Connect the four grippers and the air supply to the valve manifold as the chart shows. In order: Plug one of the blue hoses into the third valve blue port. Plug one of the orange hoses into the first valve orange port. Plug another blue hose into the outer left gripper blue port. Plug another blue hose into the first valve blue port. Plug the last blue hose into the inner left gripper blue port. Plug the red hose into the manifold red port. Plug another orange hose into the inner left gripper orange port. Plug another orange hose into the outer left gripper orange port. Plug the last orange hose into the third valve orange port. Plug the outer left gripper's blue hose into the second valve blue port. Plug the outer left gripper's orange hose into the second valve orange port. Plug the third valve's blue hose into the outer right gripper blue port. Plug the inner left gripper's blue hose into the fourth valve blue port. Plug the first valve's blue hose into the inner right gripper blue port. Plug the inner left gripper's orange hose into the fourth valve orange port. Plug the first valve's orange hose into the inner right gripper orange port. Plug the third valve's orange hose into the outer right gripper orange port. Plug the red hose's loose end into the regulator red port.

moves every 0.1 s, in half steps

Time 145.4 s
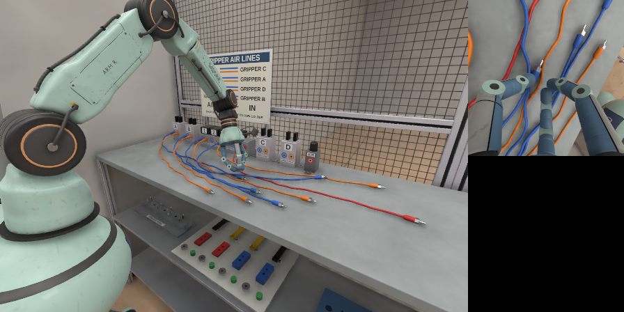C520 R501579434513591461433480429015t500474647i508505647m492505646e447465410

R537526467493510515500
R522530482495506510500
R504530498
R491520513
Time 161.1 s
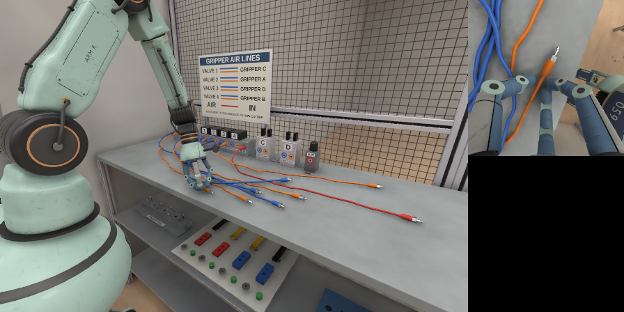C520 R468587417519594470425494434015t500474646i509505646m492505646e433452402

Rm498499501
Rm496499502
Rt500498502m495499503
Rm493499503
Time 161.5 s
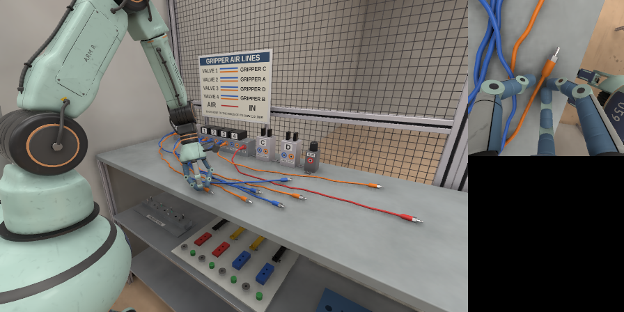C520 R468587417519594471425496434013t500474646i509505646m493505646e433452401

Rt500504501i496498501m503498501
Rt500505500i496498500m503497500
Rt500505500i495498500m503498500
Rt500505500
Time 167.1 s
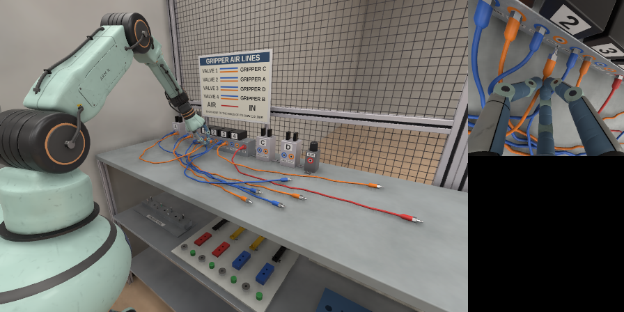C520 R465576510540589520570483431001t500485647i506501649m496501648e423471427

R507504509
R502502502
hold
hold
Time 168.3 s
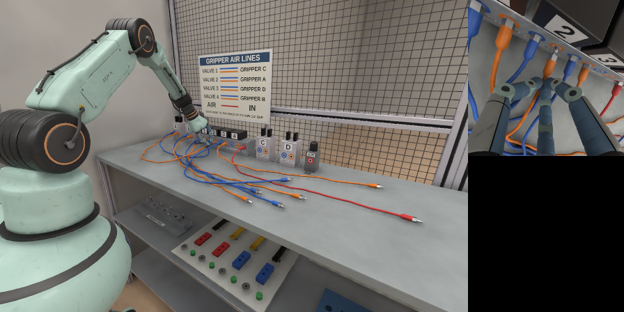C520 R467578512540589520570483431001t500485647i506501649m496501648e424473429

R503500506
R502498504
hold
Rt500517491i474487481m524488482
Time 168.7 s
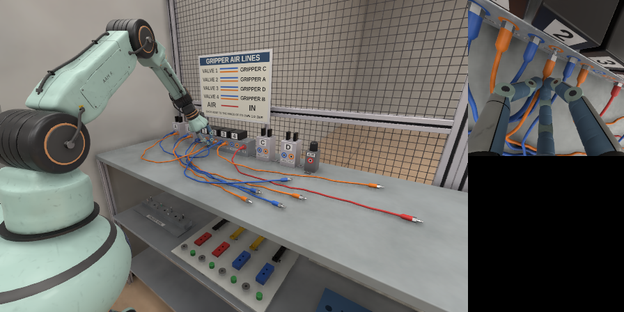C520 R467577512540589520570483431001t500485647i506501649m496501648e424474429

Rt500520489i471485477m527486479
Rt500522487i468484473m530484475
Rt500525485i465482469m532483471
Rt500527483i462481465m535481467
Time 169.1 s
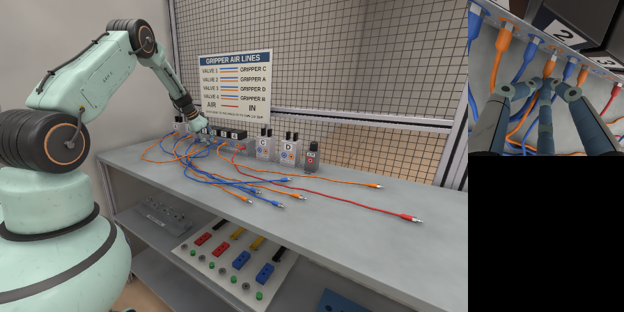C520 R467577512540589520570483431000t500485647i506501649m496501648e424474429

R503500506t500528482i462480463m536481465
R509500513
R513502515
R513502517
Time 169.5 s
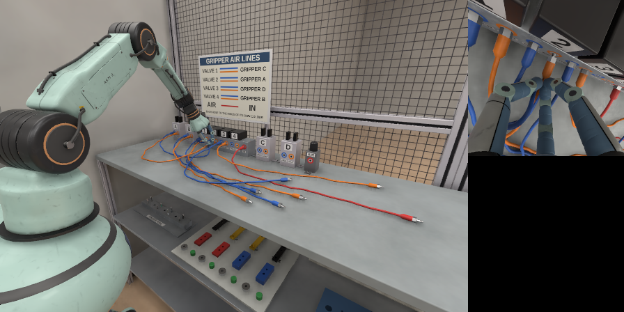C520 R469577514540589519570483431000t500486647i506501649m496501648e425476430

R514500519
R516500521
R514502519
hold
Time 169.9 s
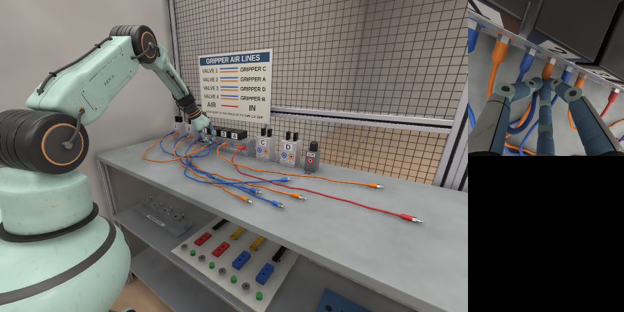C520 R470577515540590519571483431000t500486647i505501649m496501648e426478431

R507502511
R502502502
R498502498
R495502492
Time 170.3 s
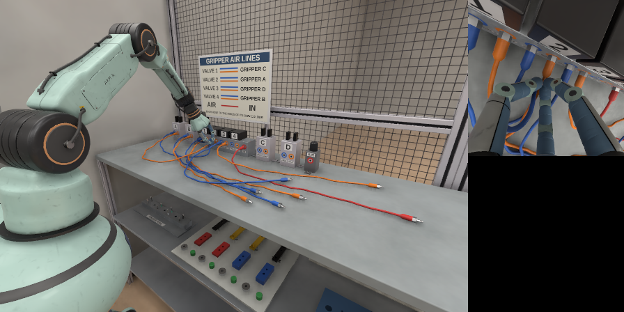C520 R469577514540589520571483431000t500486647i506501649m496501648e425476431

R495502494
Rt500527483i463481465m535481467
R498502498t500526483i464482466m534482468
Rt500528482i462481463m536481465
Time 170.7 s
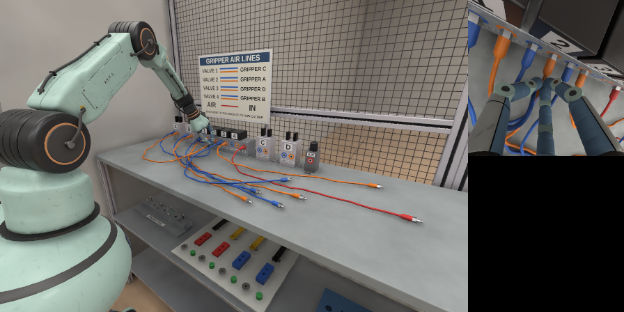C520 R469577514541589520570483431000t500486647i506501649m496501648e425475430

hold
Rt500507495i479491485m519491486
Rt500488500i506506501m494505501
hold
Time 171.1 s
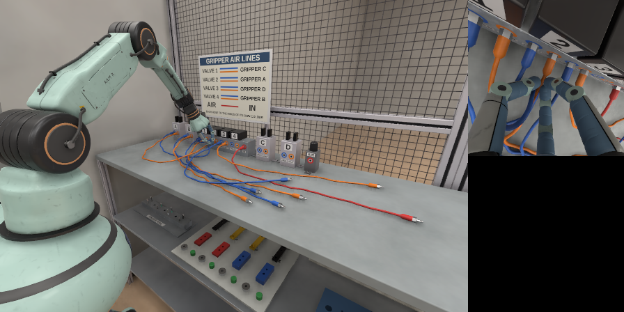C520 R469577514541589520570483431007t500480646i508502649m495502647e425475430

Ri504505500m495504500
Ri500501498m497501499
Ri498499497
hold
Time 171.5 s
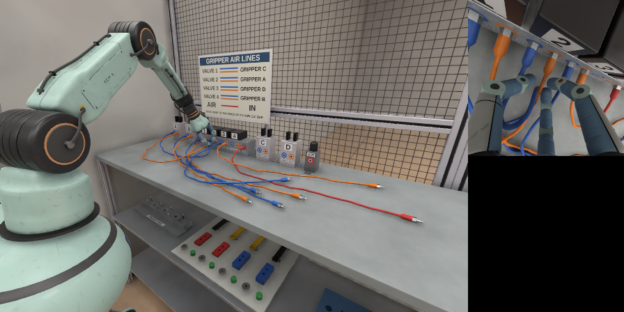C520 R468577514540589520570483431014t500474647i509505647m492505647e425475430

hold
hold
hold
hold
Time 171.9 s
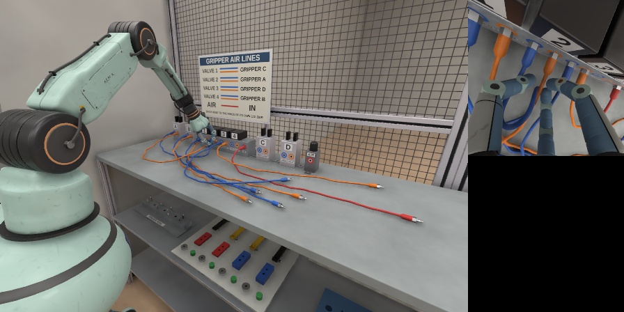C520 R468577514540589520570483431014t500474647i508504646m492505647e425475430

hold
hold
hold
hold
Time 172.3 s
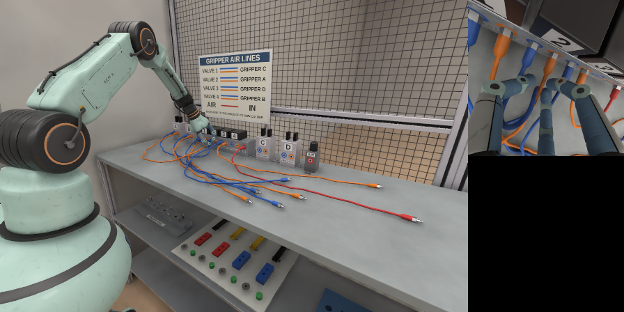C520 R468577514540589520570483431014t500474647i508504646m492505647e425475430

hold
hold
hold
hold
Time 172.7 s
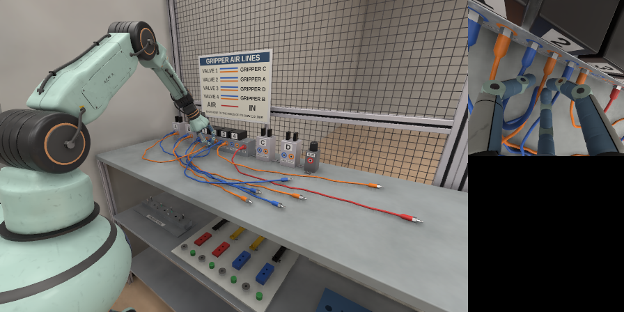C520 R468577514540589520570483431014t500474647i508504646m492505647e425475430

hold
hold
hold
hold
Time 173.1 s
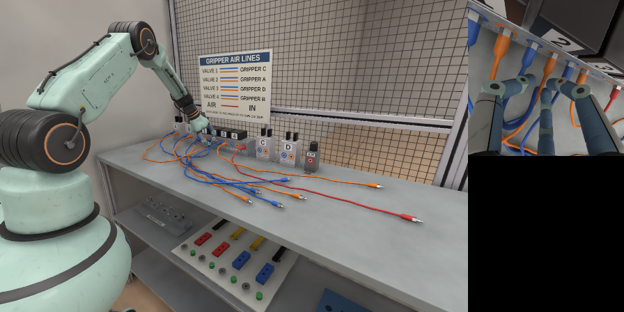C520 R468577514540589520570483431014t500474647i508504646m492505647e425475430

hold
R497478494
R491456487
R484442479
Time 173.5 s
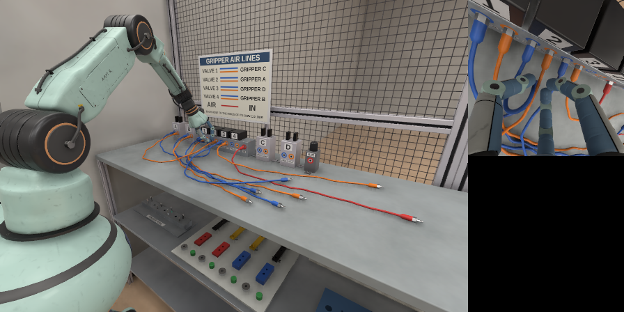C520 R467571512541589520570483431014t500474647i508504646m491505647e424472428

R478438472
R476450470
R480470472
R489488485
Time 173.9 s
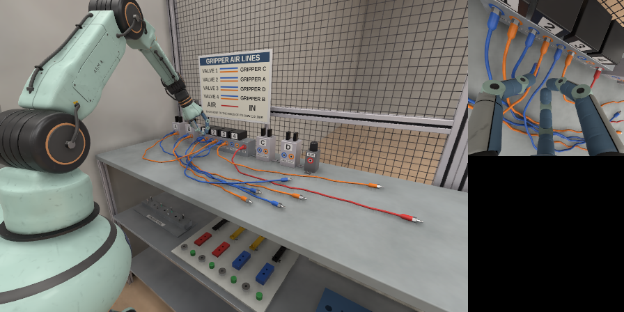C520 R462562506541589520571484431014t500474647i508504646m491505647e421462420

R496498496
hold
hold
hold
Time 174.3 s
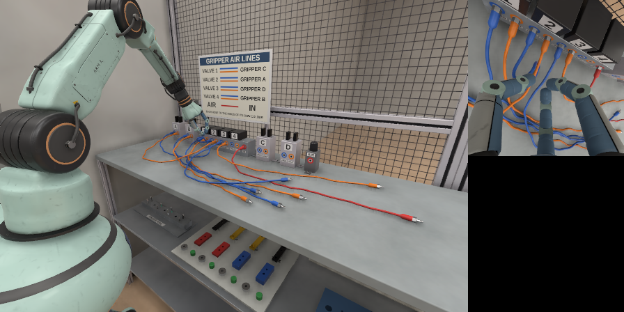C520 R462562506541589520570483431014t500474647i508504646m491505647e421462420

B500498500
B501493500
B502488500
B502483500
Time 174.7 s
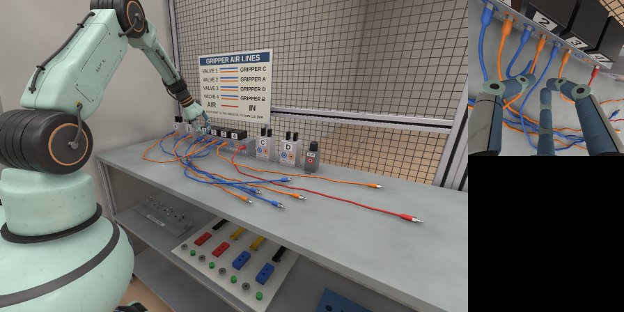C520 R464562504541589520570483431014t500474647i508504646m491505647e423462419

B503478500
B503474500
B503471500
B504469500
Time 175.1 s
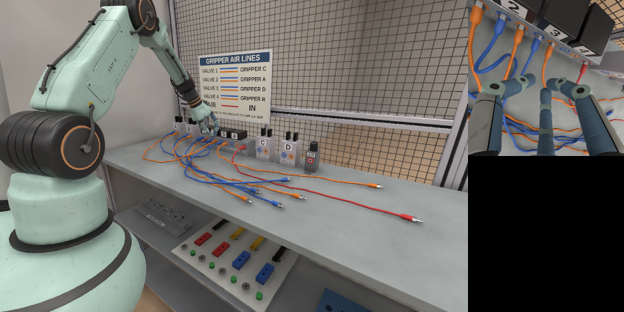C520 R476562498541589520570483431014t500474647i508504646m491505647e433462413

B505467499
B505465499
B504464500
B504463500
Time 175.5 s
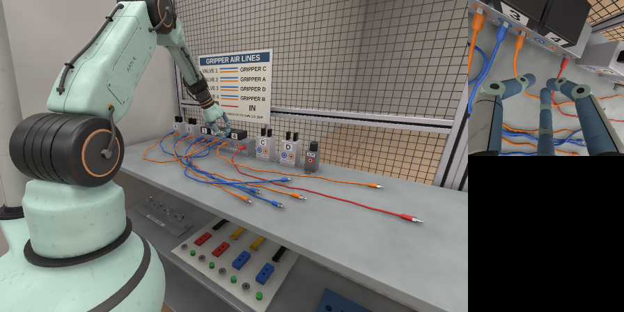C520 R489562490540589520570483431014t500474647i508504646m491505647e446462405

B504464500
B505466500
R500500502 B504468500
B504470500
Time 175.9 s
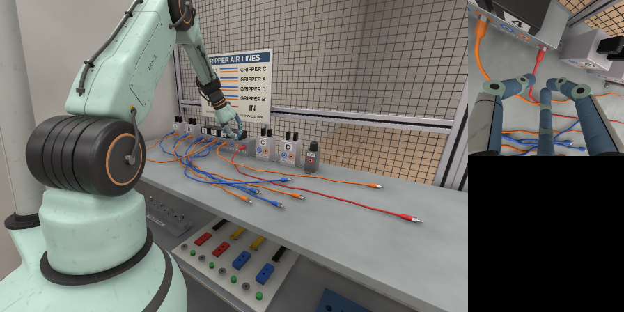C520 R501562483540589520570483431014t500474647i508504646m491505647e459462397

B503473500
B503476499
B503481499
B502485500
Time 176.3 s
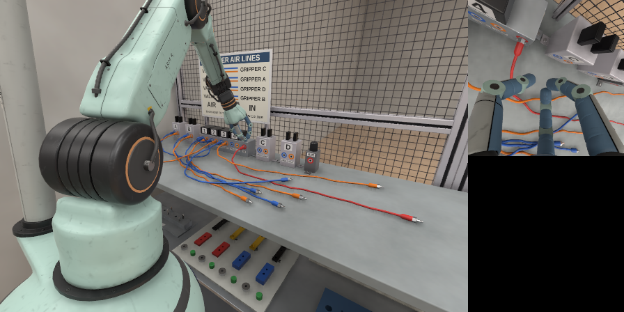C520 R511562477540589520570483431014t500474647i508504646m491505647e469462392

B501490500
B500495500
hold
hold
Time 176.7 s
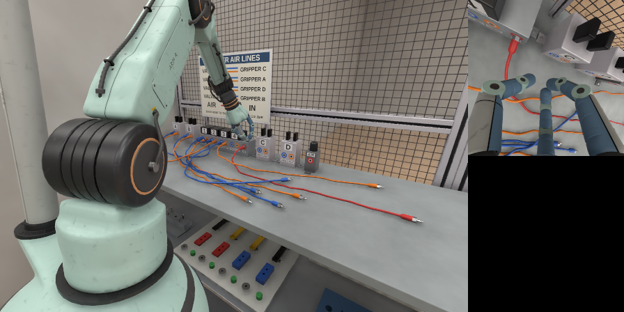C520 R513562476541589520570483431014t500474647i508504646m491505647e471462390

hold
hold
hold
R508506477502508500500
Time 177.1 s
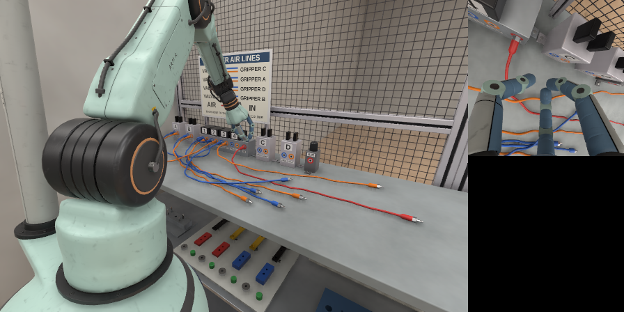C520 R513562475541589520570484430014t500474647i508504646m491505647e471462390

R518512451504516502500
R528516430504524502500
R533520414504530502500
R536522409506532502500
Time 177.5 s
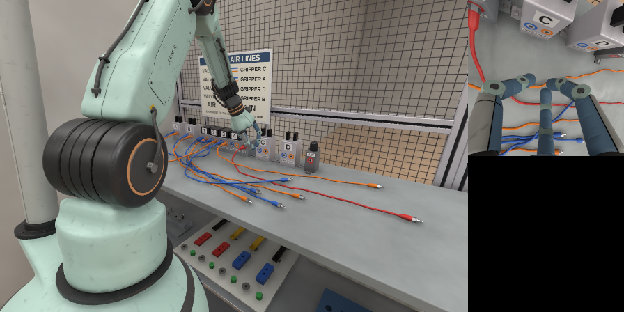C520 R519566459543589515555487418014t500474647i508504646m491505647e473457384

R536524407506532502500
R536526409504532502500
R533526412504530502500
R533528414504530502500
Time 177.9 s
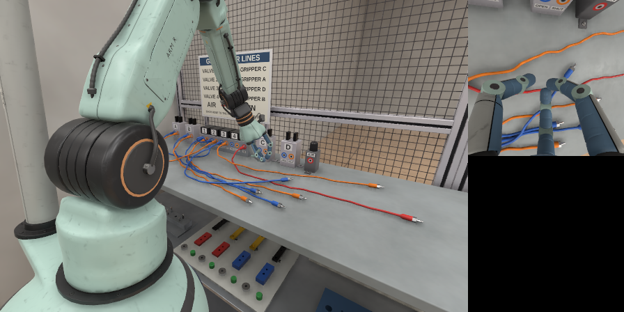C520 R527571438544589509534492406014t500474647i508504646m491505647e476453377

R531528420504528502500
R525522436504522500500
R518516451502516500500
R508510475500510500500
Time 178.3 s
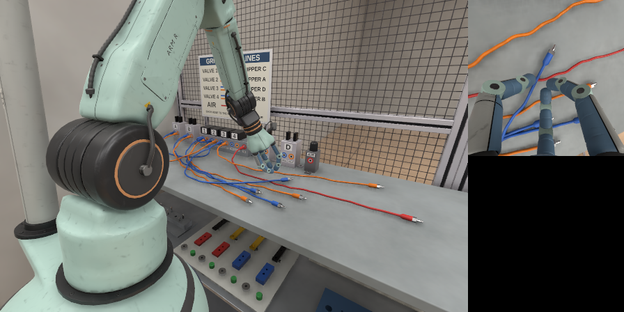C520 R531576425544590505520495402014t500474647i508504646m491505647e479452374

hold
hold
hold
R514516505497502508500
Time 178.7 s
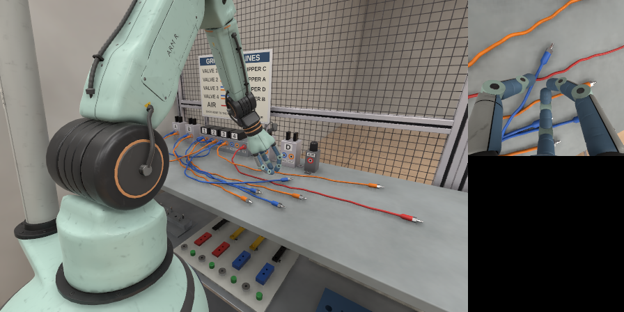C520 R531576425544590504519495402014t500474647i508504646m491505647e479452374

R527534510497504514500
R531542513499504514500
R523542510499504510500
R512536505500502506500
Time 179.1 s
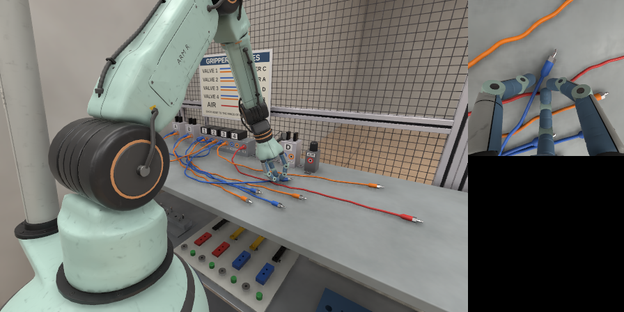C520 R537586427535594501516495401014t500474647i508504646m491505647e486459380

R504528502
R500516500
hold
R502510500t500499500
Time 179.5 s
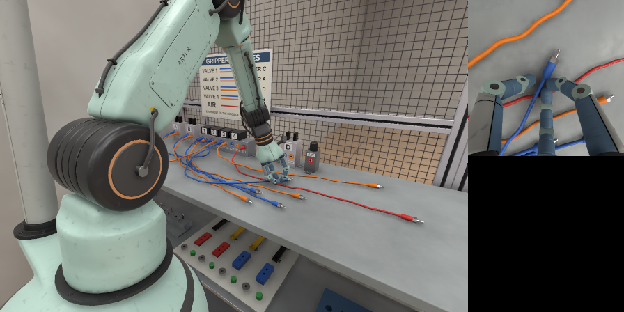C520 R537587427535594501516495401013t500474646i509505647m494505645e487460381

hold
Rt500498500
Rt500504501i495498500m501498502
hold
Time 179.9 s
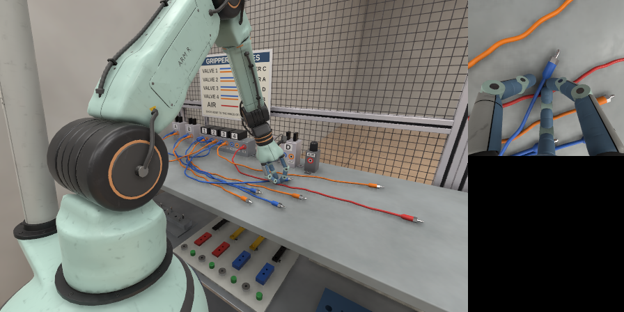C520 R537587427535594501516495401011t500475647i508504647m495505646e487460381

Rm501498501
Rt500506500i493497499m503496501
Rt500506500i492496498m504496500
Rt500506500
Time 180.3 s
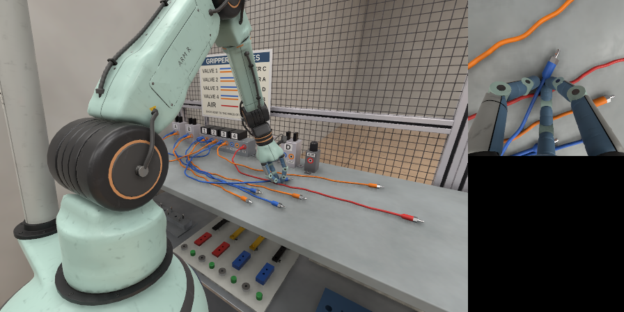C520 R537587427535594502516496401005t500481647i508502650m497502647e487460381

Rt500505500
Rt500506500
Rt500506499
R502510498t500504498i491497495m504496497
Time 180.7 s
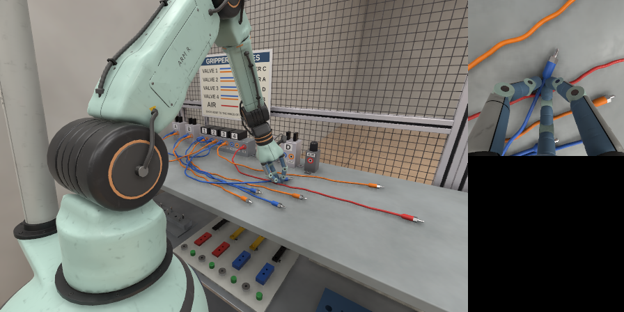C520 R537587428535594502516496401004t500484648i508503650m497503648e487460381

Rt500514493i477488485m518488487
Rt500524486i465482472m529482475
R502508498t500529482i460479463m534479466
R502504498
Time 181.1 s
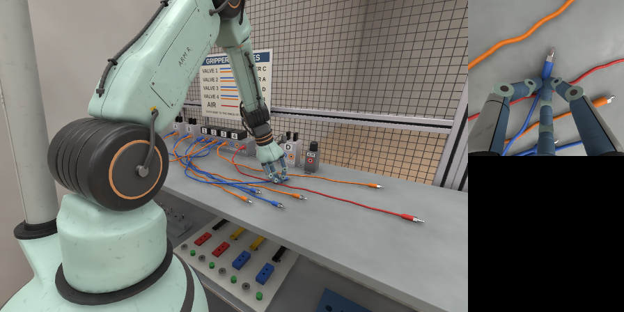C520 R537588428535594502516496401001t500485646i507501649m498502647e487460381

R500498498i461481464m534480467
R500488498
R500478500t500524486i464483470m530482473
R500470500t500519490i471486478m524486481
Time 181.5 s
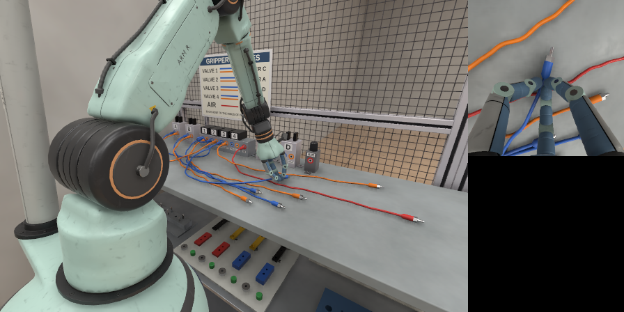C520 R537584427535594501516495401001t500485647i507501649m498502647e486459380

R500466500t500514494i476490485m518489487
R500464500
R500470500t500514493
R500484500
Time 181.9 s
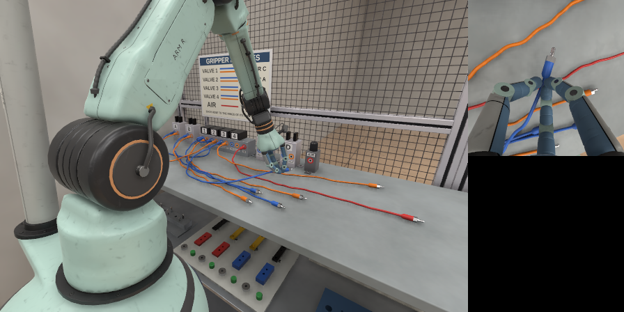C520 R537577427535594501516495401002t500484647i507501650m497502648e484455376

hold
hold
R497486508498492498500
R495472518499482494500
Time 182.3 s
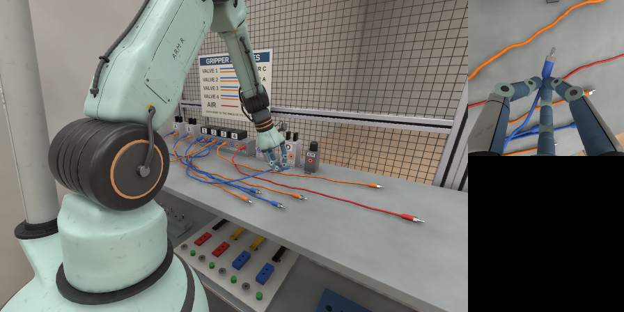C520 R537575429536593502520494402002t500484647i507501650m497502648e484455376

R492462527499474492500
R491460533499468490500
R491472535499466488500
R491486537499464488500
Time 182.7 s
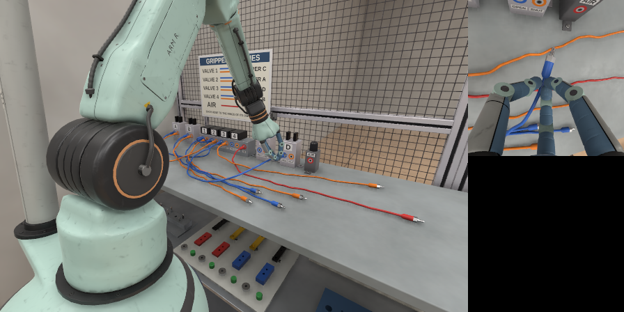C520 R535568436542590510543490410002t500484647i507501649m497502648e480452374

R491498539497464488500
R493508542497464488500
R503522542499472492500
R512532543500480494500
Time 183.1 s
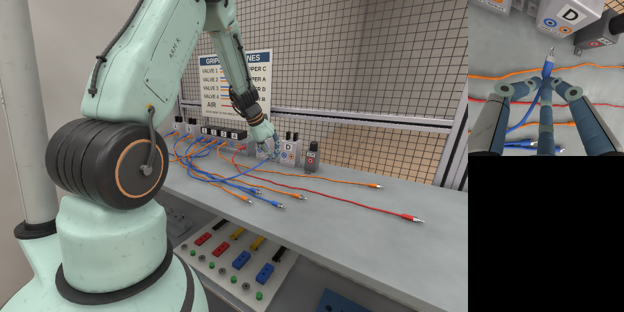C520 R535571446545587519562485423002t500484647i507501649m497502648e480454377

R515532535500486496500t500516492i475488482m520488485
R514526523500492498500t500519490i471487479m524486482
R509514511t500517491i473487480m522487483
R504504504t500514493i476490484m519489487
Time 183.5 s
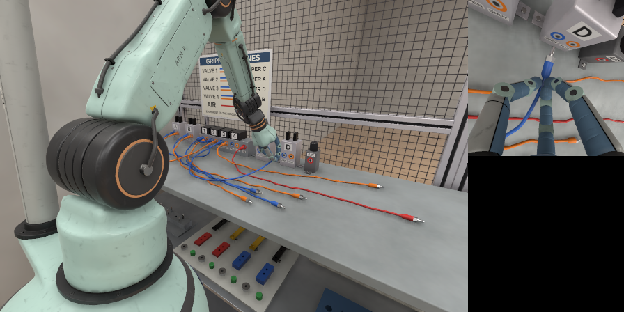C520 R538576450545587521566484426002t500484647i507501649m497502648e482459382

hold
hold
R506502504
R513504511
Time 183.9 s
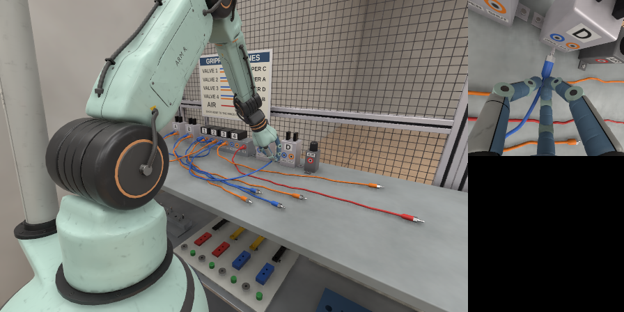C520 R538576451545587521566484426002t500484647i507501649m497502648e483460383

R515506511
R511504509
R506502504
hold
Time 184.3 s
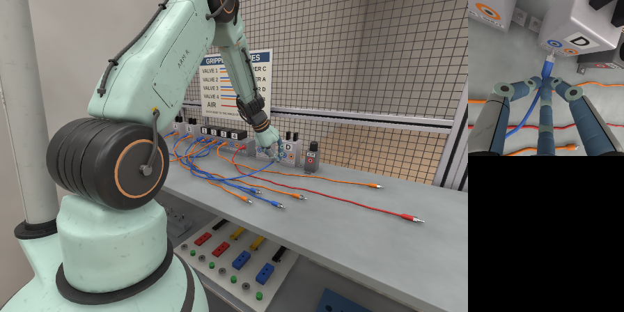C520 R541577453545587521566484426002t500484647i507501649m497502648e484461384

hold
R504502504
R505504506
R505506506
R506504504
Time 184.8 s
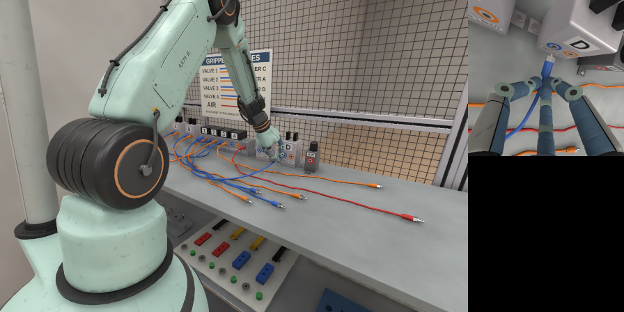C520 R542577454545587521565484426002t500484647i507501649m497502648e485463385

R504504502
R504502502
R503500506
R503500506
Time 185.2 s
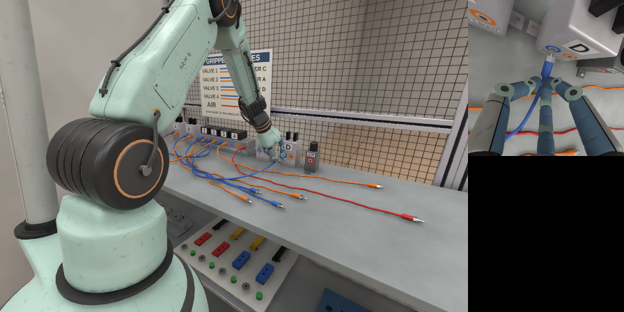C520 R543578454545587521565484426002t500484647i507501649m497501648e485463386

R502500504
Rt500516492i475489483m521488485
Rt500519490i471487479m524487481
R502500502t500522488i468485476m527485478
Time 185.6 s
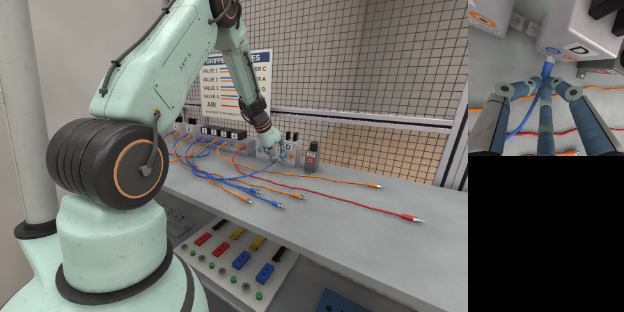C520 R543578455545587521565484426002t500484647i507500649m497501648e485464386

Rt500525485i464483470m531483473
R505500508t500528483i462482466m533481469
R509500515t500529482i461481464m534481467
R513500517
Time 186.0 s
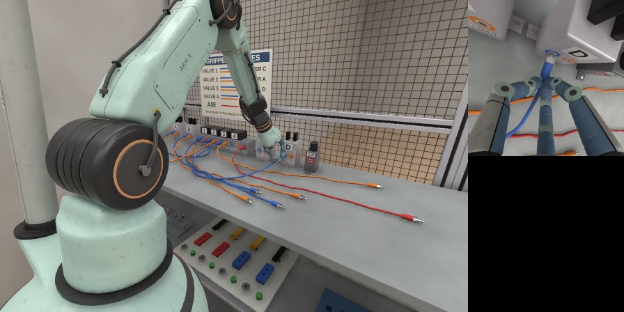C520 R544578456545587521565484426001t500485647i507500649m497501647e486464386

R513500517500500500500
R516500521
R516500523
R512502519
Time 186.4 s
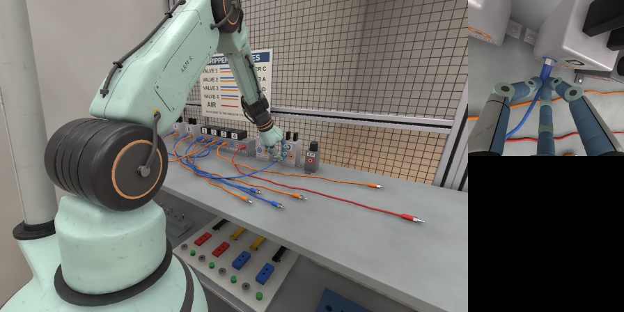C520 R545578457545587520565483426001t500485647i507501649m497501647e487466388

R511500517
R505502510
R500502502
R496502498
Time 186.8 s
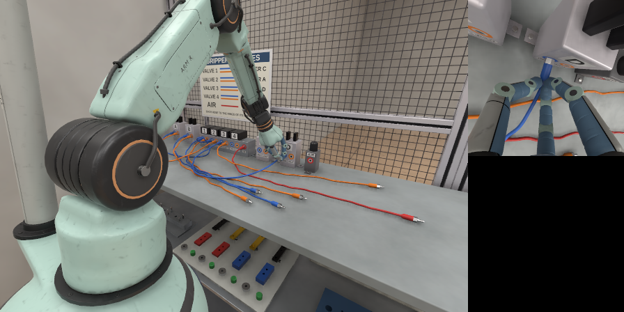C520 R545578457545587520565484426001t500485647i507501649m497501647e486465387

R493502493
R495502494
Rt500526484i463482467m532482470
Rt500527483i462482466m533481469
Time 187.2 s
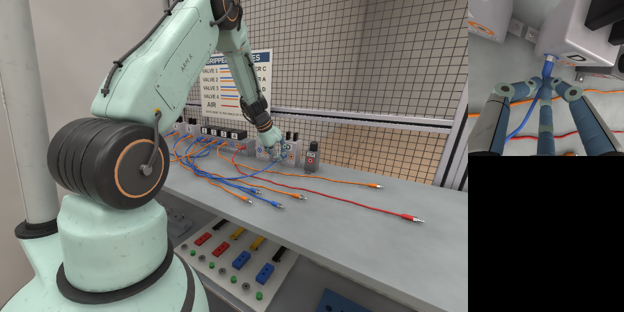C520 R544578457545587521565484426001t500485647i507501649m498501647e486464387

Rt500528482i461481464m534481467
Rt500511493i475489481m520489483
Rt500489500i505506501m493504501
Ri505507500
Rt500492500i503506500m494503500
